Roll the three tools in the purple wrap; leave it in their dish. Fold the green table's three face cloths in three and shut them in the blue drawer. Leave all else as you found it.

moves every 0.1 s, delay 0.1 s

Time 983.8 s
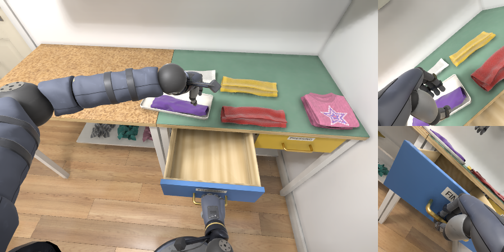C553 R517682289500595530498470595000t515546623i521553625m504547623r487549621l473557609e582630202 L508616364513598514473517405031t515476624i521431625m504431626r488430621l472428610e417571309 E505552

R498499484497499500500r501497499
R499499488t505529483r501498499
R499499493499500500500i499478489
hold
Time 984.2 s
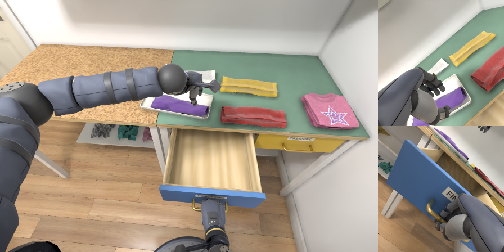C553 R517682284499596527497473596000t515546622i520553625m504547623r488549621l472557609e583630200 L508616364513598514473517405031t515476624i521431625m504431626r488430621l472428610e417571309 E505552

hold
R499499498t503522489i499483493m500495498r500499499l501498499
R499499500t501508497i500494498m500498499r500499500l500499500
Rt500499500i500501500m500501500r500501500l500501500
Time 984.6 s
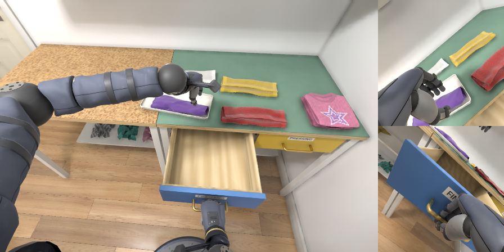C553 R517682285499597526497474597000t515546623i521554626m504547623r488549621l472557609e583630200 L508616364513598514473517405031t515476624i521431625m504431626r488430621l472428610e417571309 E505552

Rt500498500i499502500m500503500r500503500l500502500
Rt500497500i499503500m500504500r500504500l500502500
R500499500t500496500i499503500m500504500r500504500l500505500
Rt499489501i500508500m500508501r500508500l500507500
